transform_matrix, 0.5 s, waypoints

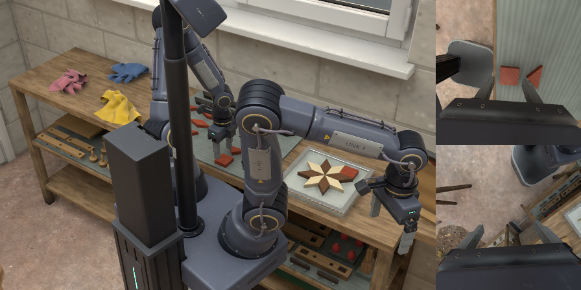R 180 -472 301, -1 0 -100, 44 90 0, 110. L 328 241 63, 0 0 -100, 98 19 0, 61. Base. Camera -657 -836 1174, 53 60 -60, 73 -68 -3
right matrix: -0.897 0.441 -0.006 0.180 0.441 0.898 0.002 -0.472 0.007 -0.001 -1.000 0.301; gripper: 0.110
left matrix: -0.186 0.982 -0.001 0.328 0.982 0.186 0.000 0.241 0.001 -0.001 -1.000 0.063; gripper: 0.061
base: 0.000 0.000 0.000

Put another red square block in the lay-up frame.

left matrix: -0.178 0.984 -0.002 0.331 0.984 0.178 0.002 0.239 0.002 -0.002 -1.000 0.033
